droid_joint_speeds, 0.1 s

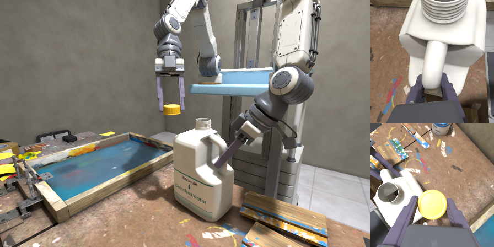R joints -14 34 100 28 28 -55, 788 -7 303, 29 30 -91, 71 -70 0, 46. L joints 10 54 100 58 42 -140, 745 128 164, 11 -56 -82, -98 -18 0, 24. Torso joints 767. Camera 1149 325 381, -76 -60 -25, -62 79 -1

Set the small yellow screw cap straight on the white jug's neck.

[-0.37, -0.13, 0.23, -0.16, -0.20, 0.46, 0.49, 0.00, 0.00, 0.00, 0.00, 0.00, 0.00, 0.72, 0.000]
